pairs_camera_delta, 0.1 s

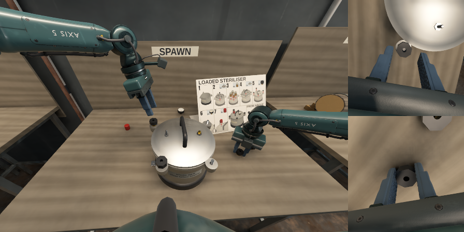R 306 166 541, 0 80 60, 85 32 -41, 29. L -81 -28 416, 26 79 56, -10 60 -80, 41. Base. Camera 476, 0 -80 -61

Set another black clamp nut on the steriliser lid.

R: position x=+0 y=-12 z=-9 rotation rx=+0.0 ry=-0.8 rz=-0.6 grip=-28 | L: position x=+0 y=+0 z=+0 | base forward=+0 left=+0 turn_left=+0.0
